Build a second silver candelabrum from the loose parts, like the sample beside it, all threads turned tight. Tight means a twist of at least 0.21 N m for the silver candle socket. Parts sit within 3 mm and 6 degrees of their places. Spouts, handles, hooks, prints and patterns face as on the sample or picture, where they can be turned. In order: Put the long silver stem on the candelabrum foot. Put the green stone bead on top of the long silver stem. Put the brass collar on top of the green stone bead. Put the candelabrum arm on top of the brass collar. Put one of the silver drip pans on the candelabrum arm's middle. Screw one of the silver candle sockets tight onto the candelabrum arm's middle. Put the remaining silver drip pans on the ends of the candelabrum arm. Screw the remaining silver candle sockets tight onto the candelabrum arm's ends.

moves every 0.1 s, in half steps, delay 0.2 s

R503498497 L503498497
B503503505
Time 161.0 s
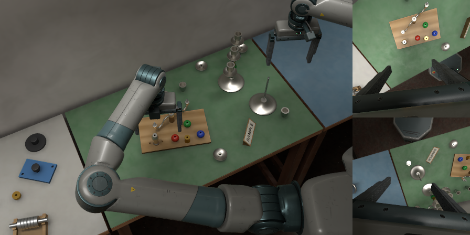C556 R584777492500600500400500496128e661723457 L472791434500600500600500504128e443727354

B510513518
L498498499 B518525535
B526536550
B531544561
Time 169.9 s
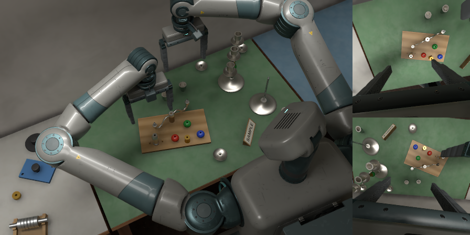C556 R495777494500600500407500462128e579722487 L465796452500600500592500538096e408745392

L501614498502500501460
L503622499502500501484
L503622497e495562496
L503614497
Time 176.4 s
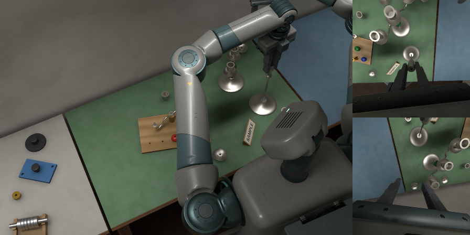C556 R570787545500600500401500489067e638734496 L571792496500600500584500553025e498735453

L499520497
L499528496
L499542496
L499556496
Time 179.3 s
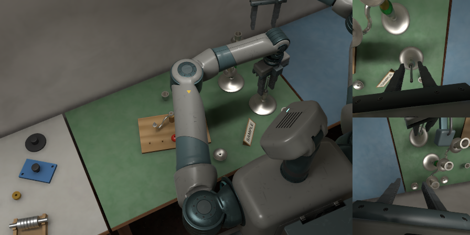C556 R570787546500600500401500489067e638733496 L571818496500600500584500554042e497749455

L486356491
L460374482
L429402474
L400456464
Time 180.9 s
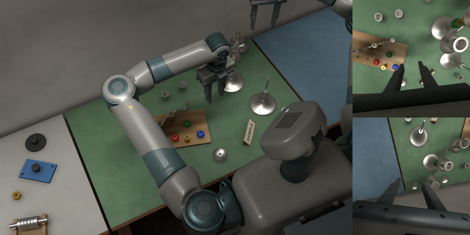C556 R570787546500600500401500489067e638733496 L516813478500600500585500553045e441750434

L398574464
L427568471
L458556482
L482536492
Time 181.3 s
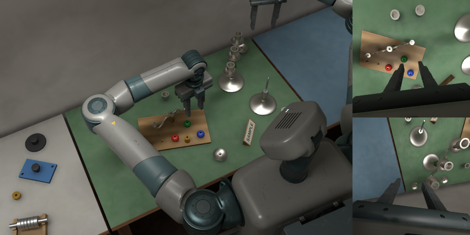C556 R570787546500600500401500489067e638733496 L498825473500600500584500554045e428759423

L495518496
hold
hold
hold
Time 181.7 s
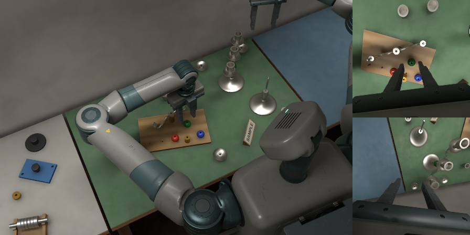C556 R570787546500600500401500489067e638733496 L495831471500600500585500553045e426762421

L501516498e503506503
L503534499e503518503
L503548497e503524503
L501550496
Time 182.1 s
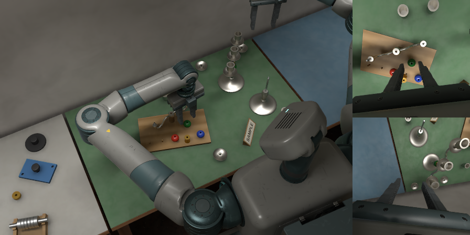C556 R570787546500600500401500489067e638733496 L495834471500600500584500554045e427762421

L501542498
L501532498
hold
hold
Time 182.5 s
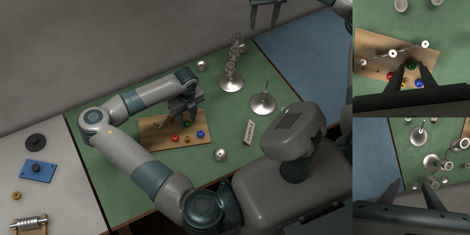C556 R570787546500600500401500489067e638734496 L495841471500600500584500554045e427766422

L499502497
hold
L499500497500500500460
L501498498500500500460
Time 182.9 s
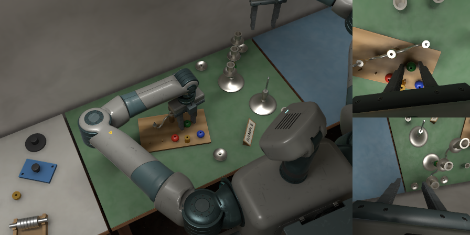C556 R570787546500600500401500489067e638734496 L495842471500600500584500554045e427767422

L501498498500500500466
hold
L501490498
L501474498
L516452503
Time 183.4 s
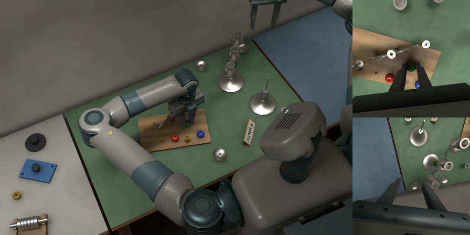C556 R570787546500600500401500489067e638734496 L495842471500600500584500554029e427767422

L540432513
L570422524
L594420534
L609424539
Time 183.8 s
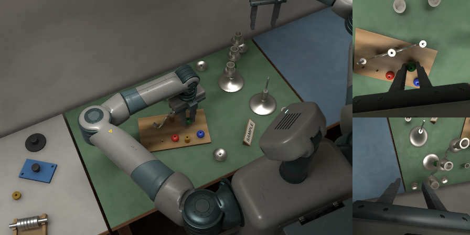C556 R570787545500600500401500489067e638734496 L498835472500600500584500554029e430762425

L618426539e593454574
L619428542
L619428540
L619428542
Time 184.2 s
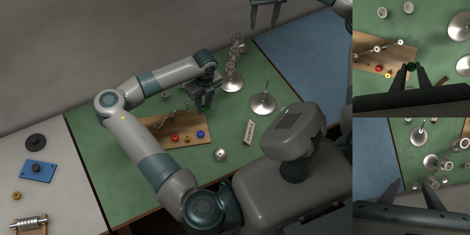C556 R570787546500600500401500489067e638734496 L516823479499600499584501554029e445755437

L619428542
L619428542
L619428540
L619428540503500499500
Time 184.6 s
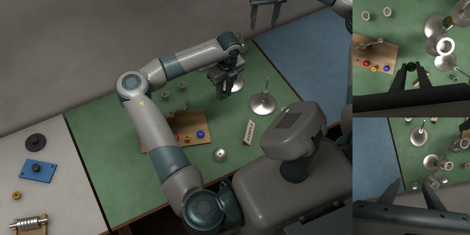C556 R570787546500600500401500489067e638734496 L535812486499600499584501554029e463748447

L619430540e625454529
L617434541
L613442540
L595466532
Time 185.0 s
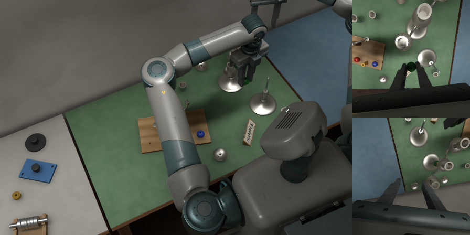C556 R570787546500600500401500489067e638733496 L554800493499600499584501554029e484740452

L564496522
L535514510
L511516504
hold
